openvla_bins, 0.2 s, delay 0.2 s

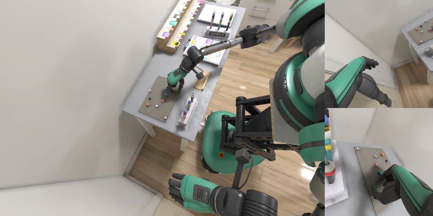R 76 -103 808, 12 47 87, -95 31 -4, 12, tips 15 28 124, 15 66 126, 6 43 74, -10 40 66, -21 39 59. L 93 236 458, 10 39 92, 97 16 -17, 96, tips 15 12 123, 21 -106 124, 4 -106 125, -13 -107 122, -28 -104 102. Base. Camera 1537, -10 -39 -92

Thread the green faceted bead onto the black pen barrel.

128 128 129 128 128 128 10 128 130 128 129 126 128 128 128 128 128 128 128 128 128 128 128 128 128 128 128 128 255 128 128 128 128 128 128 128 128 128 128 128 128 128 128 128 128 128 128
